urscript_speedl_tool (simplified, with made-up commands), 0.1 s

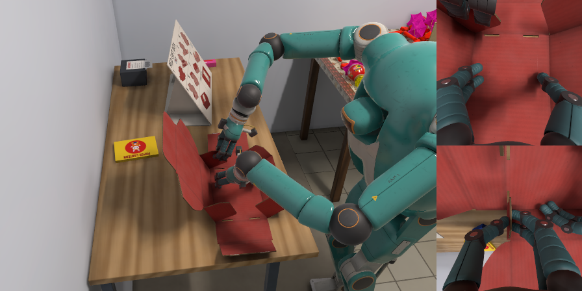R -2 847 1020, -39 92 -6, 15 0 -99, 0, tips 0 -7 146, 12 8 148, -12 7 145. L 53 894 938, -11 82 57, 99 6 11, 93, tips 0 58 144, 12 -52 147, -12 -53 146. Base. Camera 915, 0 62 78, 100 0 0

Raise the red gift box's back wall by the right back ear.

right: speedl(in_tool([0.038, -0.010, 0.019, 0.00, 0.00, 0.00]), a=5)
right: rq_move(255)
right: set_thumb([0.000, 0.000, 0.000])
right: set_index([0.000, 0.000, 0.000])
right: set_middle([0.000, 0.000, 0.000])
left: speedl(in_tool([0.000, 0.000, 0.000, 0.00, 0.00, 0.00]), a=5)
left: rq_move(75)
left: set_thumb([0.000, 0.000, 0.000])
left: set_index([0.000, 0.000, 0.000])
left: set_middle([0.000, 0.000, 0.000])
set_base([0.000, 0.000, 0.00])
